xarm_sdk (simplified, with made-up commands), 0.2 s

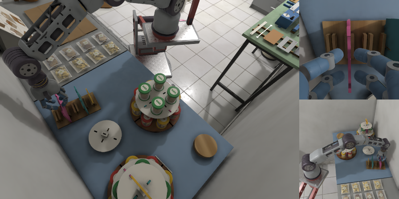R 738 -596 900, 1 0 -100, -37 93 -1, 14, tips 19 -15 147, 18 15 147, -18 15 147, -18 -15 147. Base. Camera 1131 -293 1543, -47 14 -87, 18 98 7
arm.set_servo_cartesian([737.7, -595.6, 900.0, -179.6, 0.4, -158.1])
arm.set_gripper_position(96)
arm.move_thumb(18.8, -15.4, 147.1)
arm.move_index(18.4, 14.8, 146.8)
arm.move_middle(-18.4, 15.0, 146.6)
arm.move_ring(-18.4, -14.9, 146.9)
base.move(0.0, 0.0, 0.0)

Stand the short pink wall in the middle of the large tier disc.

arm.set_servo_cartesian([737.6, -595.5, 883.9, -179.6, 0.4, -158.1])
arm.set_gripper_position(95)
arm.move_thumb(18.8, -14.7, 146.3)
arm.move_index(18.4, 14.7, 146.8)
arm.move_middle(-18.4, 15.3, 146.7)
arm.move_ring(-18.4, -15.5, 147.0)
base.move(0.1, -0.1, 0.0)
